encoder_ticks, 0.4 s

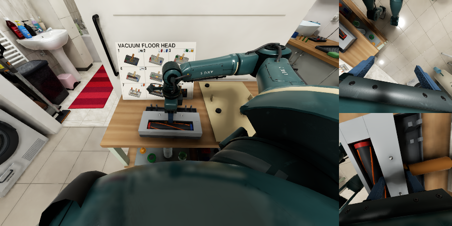R joints 87 62 -96 123 -95 84 8, 373 -244 899, -1 1 -100, 80 -60 -1, 58. L joints 140 48 -109 110 -53 98 -121, 364 203 1162, 0 0 -100, 0 100 0, 110. Torso joints 375. Base. Head -34 49. Camera 94 -44 1301, 55 -37 -75, -57 -82 0
3042,2759,959,3445,967,3002,2134,58,3643,2596,810,3296,1445,3165,668,110,375,0,0,2048,1656,2600

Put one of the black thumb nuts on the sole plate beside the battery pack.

3115,2831,983,3476,1035,3061,2066,54,3644,2594,811,3294,1447,3167,669,110,374,0,0,2048,1657,2600
